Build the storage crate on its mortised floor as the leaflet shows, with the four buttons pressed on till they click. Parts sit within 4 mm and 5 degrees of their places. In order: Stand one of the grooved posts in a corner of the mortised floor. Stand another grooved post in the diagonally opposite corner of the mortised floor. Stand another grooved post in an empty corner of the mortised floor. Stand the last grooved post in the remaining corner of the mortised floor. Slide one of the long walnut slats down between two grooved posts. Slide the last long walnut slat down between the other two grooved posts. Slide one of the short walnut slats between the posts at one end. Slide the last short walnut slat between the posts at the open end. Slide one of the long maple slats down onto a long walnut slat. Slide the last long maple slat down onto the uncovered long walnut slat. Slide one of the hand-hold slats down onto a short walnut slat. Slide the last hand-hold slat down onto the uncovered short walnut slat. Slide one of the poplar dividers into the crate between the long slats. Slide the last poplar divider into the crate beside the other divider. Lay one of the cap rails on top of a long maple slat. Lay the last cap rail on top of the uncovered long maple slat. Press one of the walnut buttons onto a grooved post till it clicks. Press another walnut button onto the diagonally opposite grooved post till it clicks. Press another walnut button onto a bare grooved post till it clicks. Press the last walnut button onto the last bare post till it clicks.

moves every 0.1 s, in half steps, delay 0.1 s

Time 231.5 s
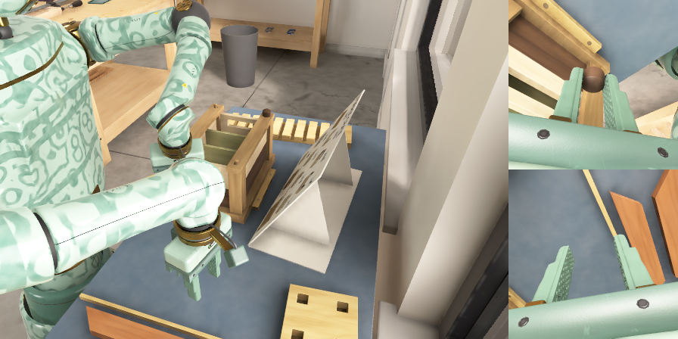C537 R476635345500600500448500414045e424565298 L455636419495597524403500478023e460558474

L530420575502458501500
L525430586502452501500e471444584
L520438597502448501500e463448593
L515444601502446501500e457456594
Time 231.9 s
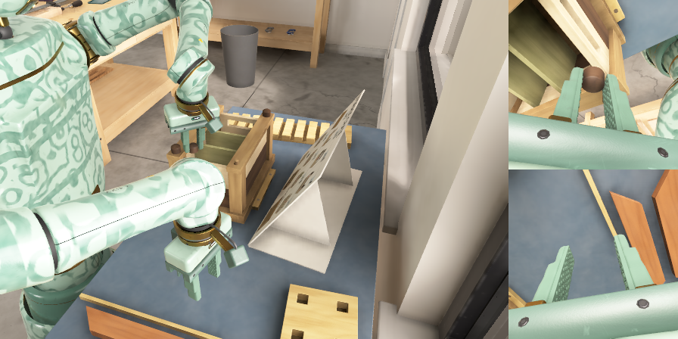C537 R476635345500600500448500414045e424565298 L461619433488597522412500453023e455546489

L510454605503444499500
L508462608503444499500
L505472611502446501500
L509482614502446501500
